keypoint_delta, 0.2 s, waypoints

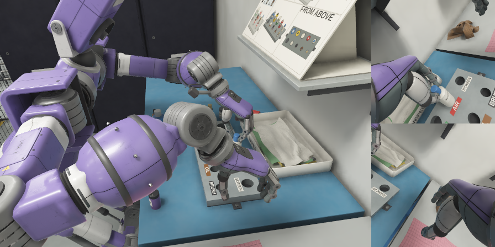R 88 419 396, 0 100 0, 99 0 16, 63, tips 15 8 124, 21 86 125, 4 85 125, -12 86 122. L 117 450 647, 0 100 0, -91 0 41, 9, tips 15 -32 124, 24 -58 125, 6 -53 125, -10 -43 56. Base. Camera 597, -4 52 85, 100 8 0

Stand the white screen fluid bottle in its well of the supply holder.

R500500500505500502496500500t500500500i500500500m500500500r500500500 L514509450508501494493500503t502489497i498508497m501503498r500501500 B500500500
